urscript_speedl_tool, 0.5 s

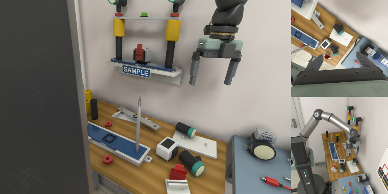R 210 117 442, 1 100 3, 98 -1 18, 110. Base. Camera 394, 3 38 92, 100 -7 0

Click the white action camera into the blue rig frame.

speedl(in_tool([0.000, 0.000, 0.000, 0.00, 0.00, -2.06]), a=5)
rq_move(0)
set_base([0.000, 0.000, 0.000])
